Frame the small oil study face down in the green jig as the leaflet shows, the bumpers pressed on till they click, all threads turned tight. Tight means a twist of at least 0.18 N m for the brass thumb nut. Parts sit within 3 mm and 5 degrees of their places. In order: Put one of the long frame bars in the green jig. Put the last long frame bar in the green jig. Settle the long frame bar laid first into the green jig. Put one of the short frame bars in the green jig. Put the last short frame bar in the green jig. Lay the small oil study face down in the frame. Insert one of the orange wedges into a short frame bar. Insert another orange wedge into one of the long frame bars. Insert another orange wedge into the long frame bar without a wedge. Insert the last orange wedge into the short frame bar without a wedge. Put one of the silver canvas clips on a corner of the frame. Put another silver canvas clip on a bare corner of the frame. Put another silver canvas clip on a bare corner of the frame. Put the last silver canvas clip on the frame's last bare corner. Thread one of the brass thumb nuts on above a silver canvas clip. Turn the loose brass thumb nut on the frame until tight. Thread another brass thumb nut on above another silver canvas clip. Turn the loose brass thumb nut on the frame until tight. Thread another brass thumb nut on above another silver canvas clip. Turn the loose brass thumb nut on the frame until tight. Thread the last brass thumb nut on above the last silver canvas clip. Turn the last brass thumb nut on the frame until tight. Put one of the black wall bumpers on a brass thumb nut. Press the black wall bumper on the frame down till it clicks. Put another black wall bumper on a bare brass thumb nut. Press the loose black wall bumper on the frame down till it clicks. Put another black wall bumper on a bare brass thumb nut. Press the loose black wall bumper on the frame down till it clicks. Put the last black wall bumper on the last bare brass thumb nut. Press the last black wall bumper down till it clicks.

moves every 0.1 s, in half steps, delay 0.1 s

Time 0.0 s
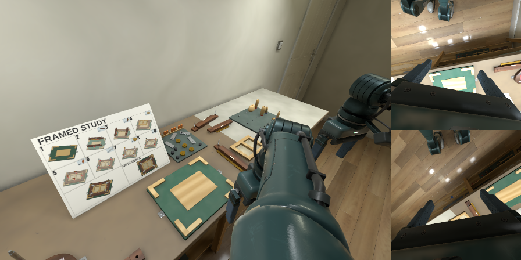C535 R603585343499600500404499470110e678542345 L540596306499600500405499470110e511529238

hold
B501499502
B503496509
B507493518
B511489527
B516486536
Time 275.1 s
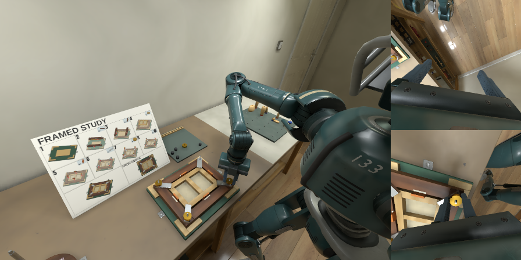C535 R545644366499600500594501467027e551566438 L534596251500600499503499400110e591528205

hold
R500502500500548500500
R500502500500596500500e501508502
R500502500499622498500
R500502500499624498500
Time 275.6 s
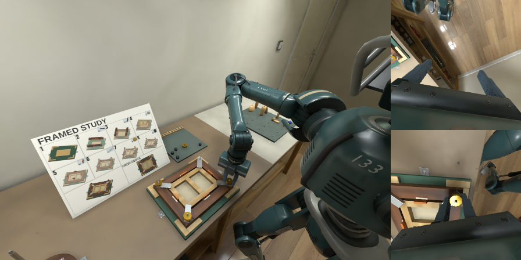C535 R545644366499600500572500431027e551567438 L534596251500600499503499400110e591529205

R500502500500622500500e503512503
R500502500500624500500
R500502500500624500500
R500502500500624500500e504514505
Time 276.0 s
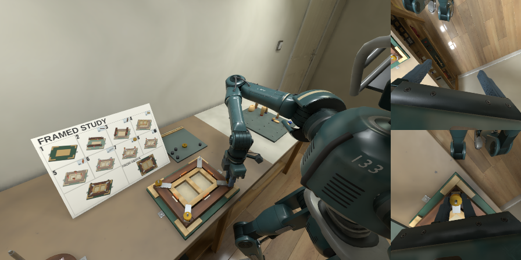C535 R545644366499600500493500400027e552570439 L534596251500600499503499400110e591529205

R500502500500624500500
R500502500500622500500
R500502500500620500500e503510503
R500502500500620500500
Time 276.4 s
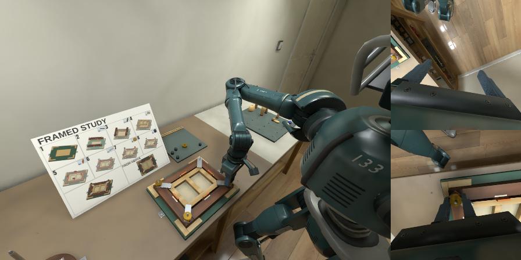C535 R545644366499600500425499434027e552573439 L534596251500600499503499400110e591528205

R500502500500622500500
R500502500500624500500
R500502500500622500500e503512500
R500502500500624500500
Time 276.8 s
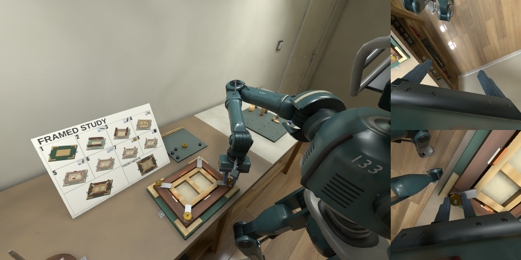C535 R545644366500600500403500526027e553576440 L534596251500600499503499400110e591529205

R500502500500620500500
R500502500500620500500e504514502
R500502500500622500500
R500502500500624500500
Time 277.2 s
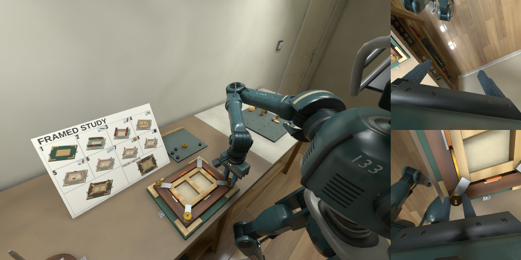C535 R545644366499600500457500590027e554578440 L534596251500600499503499400110e591528205

R500502500500624500500e503512500
R502502499500622500500
R502502499500620500500
R502502499500622500500e503512500
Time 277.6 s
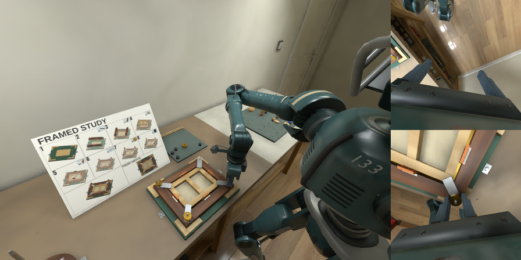C535 R545644366499600500532501595027e555580440 L534596251500600499503499400110e591529205

R502502499500624500500
R502502499500614500500
R502502499500574500500
hold
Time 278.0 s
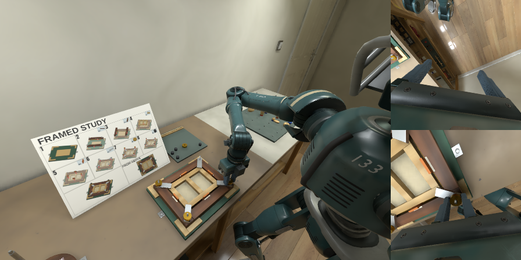C535 R545644366499600500593501537027e556583441 L534596251500600499503499400110e591528205

hold
hold
R500500500500500500500
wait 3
R500502500500450500510
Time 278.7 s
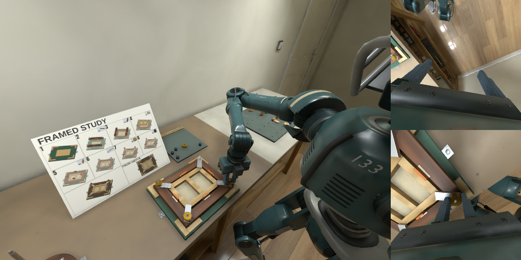C535 R545644366499600500597501525027e556584441 L534596251500600499503499400110e591529205

R502502499500402500507
R502502499500380500500
R500500500500378500500e494482499
R500500500500378500500
